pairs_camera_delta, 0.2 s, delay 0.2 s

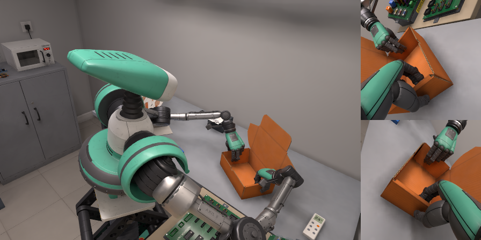R 355 302 1044, -2 80 60, -28 -58 77, 6, tips 16 36 124, 23 57 123, 6 57 123, -10 43 55, -22 42 50. L 267 193 1208, 12 82 56, -28 -51 81, 19, tips 15 -26 125, 23 -60 124, 6 -58 123, -10 -42 59, -21 -41 54. Base. Camera 843, 5 -84 -54

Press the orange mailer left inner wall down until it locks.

R: position x=-1 y=+4 z=+3 rotation rx=-0.2 ry=-0.4 rz=+0.8 grip=-6 thumb thumb_x=+1 thumb_y=+15 thumb_z=-6 index index_x=+0 index_y=-2 index_z=-1 middle middle_x=+0 middle_y=-3 middle_z=-1 ring ring_x=+0 ring_y=+0 ring_z=+1 little little_x=+1 little_y=+0 little_z=+0 | L: position x=+1 y=+2 z=-1 rotation rx=-0.4 ry=-0.1 rz=+0.0 grip=-19 thumb thumb_x=+3 thumb_y=-35 thumb_z=-13 index index_x=-1 index_y=+10 index_z=-4 middle middle_x=-1 middle_y=+11 middle_z=-5 ring ring_x=+0 ring_y=-1 ring_z=-3 little little_x=+0 little_y=-1 little_z=-3 | base forward=+0 left=+0 turn_left=+0.0
